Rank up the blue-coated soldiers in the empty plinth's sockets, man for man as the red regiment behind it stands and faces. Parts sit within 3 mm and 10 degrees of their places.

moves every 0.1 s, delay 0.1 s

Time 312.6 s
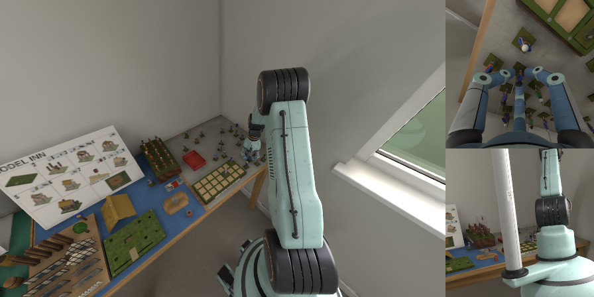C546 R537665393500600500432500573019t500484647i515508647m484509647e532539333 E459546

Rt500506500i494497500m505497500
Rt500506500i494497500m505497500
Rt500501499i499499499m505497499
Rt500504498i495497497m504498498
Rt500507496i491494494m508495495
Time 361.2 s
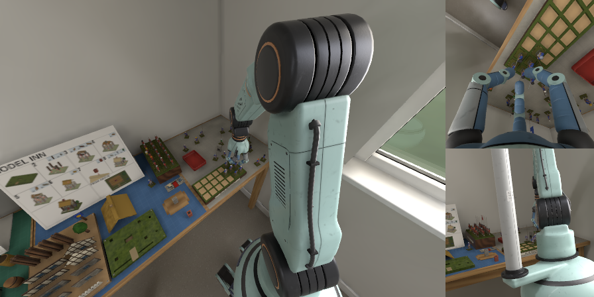C546 R516637364501600501428500569020t500482647i515509646m484509647e524516300 E459546

R539503526500509500500
R547511531500510500500
R549520533500510500500
R545528530500510500500
R537530525500508500500
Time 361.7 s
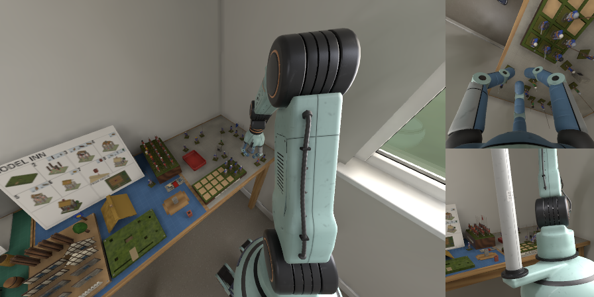C546 R537641378500600500439500579020t500482647i515509646m484509647e530521312 E459546

R523524516501505500500
R512515508501503500500
R505507502
hold
hold
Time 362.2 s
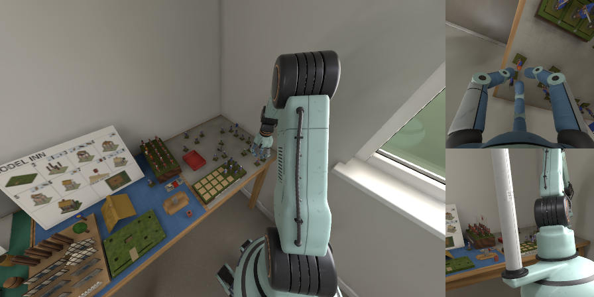C546 R548652385499600500447500585020t500482647i515509646m484509647e536529323 E459546

hold
R499506501t500494500i506503500m494504500
R499513501
R500523500
R500529500
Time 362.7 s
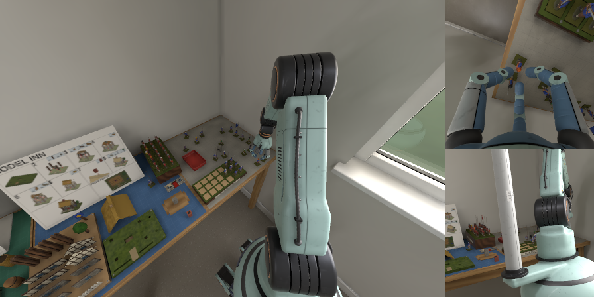C546 R548656386500600500447500585030t500477647i520511646m480511647e536532326 E459546

R500525500
R500516500
R500508499
hold
R500500500
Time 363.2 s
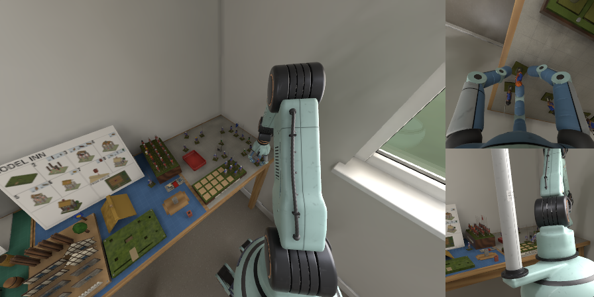C546 R548665385500600500447500585033t500476647i521512646m478512647e537536330 E459546

hold
Rt500506500i496498500m505497500
hold
Rt500506500i496498500
Rt500506500i496498500m505497500
Rt500506500i496498500m505497500
